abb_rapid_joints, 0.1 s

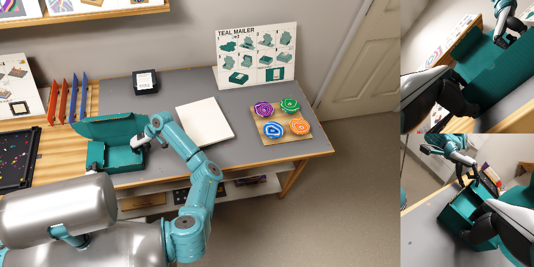R joints 64 22 -45 76 80 -81 -54, 554 -91 840, 2 3 -100, 0 100 3, 0, tips 15 36 123, 17 55 123, 7 45 59. L joints 44 32 -85 120 -53 -88 89, 490 97 848, 78 4 -62, -62 -3 -79, 29, tips 16 -17 124, 16 -78 126, 6 -44 72. Torso joints 234. Base. Camera -116 -246 1887, 57 -9 -82, -16 -99 0
T_ROB_R: MoveAbsJ [64.1,22.5,-44.9,76.2,79.8,-81.4,-54.0], vmax, fine, tool0;
T_ROB_R: g_MoveTo 0.0;
T_ROB_R: Set_thumb [15.2,35.7,122.9];
T_ROB_R: Set_index [16.6,55.0,122.6];
T_ROB_R: Set_middle [7.0,45.3,59.1];
T_ROB_L: MoveAbsJ [43.7,32.3,-85.2,120.5,-53.4,-88.4,89.4], vmax, fine, tool0;
T_ROB_L: g_MoveTo 28.7;
T_ROB_L: Set_thumb [15.6,-17.2,124.4];
T_ROB_L: Set_index [16.2,-78.1,125.6];
T_ROB_L: Set_middle [6.3,-43.8,71.7];
Set_torso [234.4];
Set_base [0.0,0.0,0.0];

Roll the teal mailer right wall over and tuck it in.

T_ROB_R: MoveAbsJ [63.5,21.8,-45.5,73.5,79.6,-81.1,-55.5], vmax, fine, tool0;
T_ROB_R: Set_thumb [16.3,48.4,118.9];
T_ROB_R: Set_index [17.5,48.0,119.9];
T_ROB_R: Set_middle [6.8,45.2,63.6];
T_ROB_L: MoveAbsJ [45.9,33.8,-82.4,125.0,-41.3,-88.0,83.5], vmax, fine, tool0;
T_ROB_L: g_MoveTo 25.6;
T_ROB_L: Set_thumb [15.6,-10.3,124.4];
T_ROB_L: Set_index [17.2,-61.6,122.1];
T_ROB_L: Set_middle [6.3,-43.8,73.2];
Set_torso [232.8];
Set_base [0.1,-0.1,0.0];
